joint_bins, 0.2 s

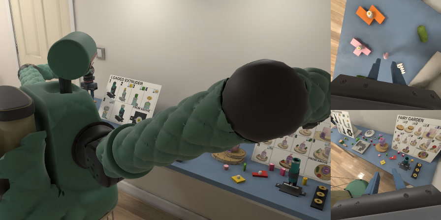R joints 9 125 -12 115 -17 45 115, 629 -474 390, 40 60 -70, 84 -55 0, 35. L joints 111 83 -124 63 98 -80 7, 616 994 72, 0 0 -100, 48 -88 0, 30. Torso joints 580. Base. Camera -304 -910 795, 61 71 -36, 77 -64 2

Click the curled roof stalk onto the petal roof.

128 128 128 128 128 128 128 81 124 127 128 127 130 132 127 69 128 128 128 128
